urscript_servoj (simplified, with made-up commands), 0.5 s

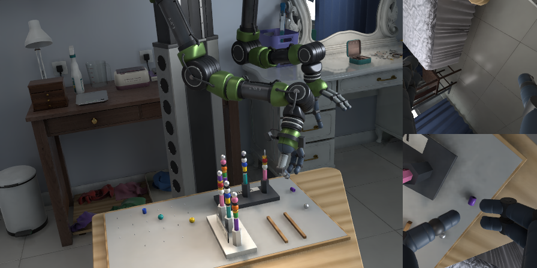R joints -21 17 71 -40 -90 -85, 554 -115 65, 0 0 -100, -29 96 0, 23, tips 0 -20 130, 12 20 131, -12 19 130. L joints 0 -18 119 -2 -100 -3, 438 224 136, 66 0 -76, -75 6 -65, 126, tips 0 75 145, 12 -74 147, -12 -74 147. Torso joints 710. Base. Camera 1346 -957 670, -77 52 -37, 59 81 -9
right: servoj([-0.3655, 0.2905, 1.2327, -0.6962, -1.5779, -1.4900])
right: rq_move(209)
right: set_thumb([0.000, -0.020, 0.130])
right: set_index([0.012, 0.020, 0.131])
right: set_middle([-0.012, 0.019, 0.130])
left: servoj([0.0008, -0.3147, 2.0771, -0.0337, -1.7437, -0.0515])
left: rq_move(0)
left: set_thumb([0.000, 0.075, 0.145])
left: set_index([0.012, -0.074, 0.147])
left: set_middle([-0.012, -0.074, 0.147])
set_torso([0.710])
set_base([0.000, 0.000, 0.0000])

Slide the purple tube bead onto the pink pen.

right: servoj([-0.3698, 0.3072, 1.1306, -0.6938, -1.5051, -1.4346])
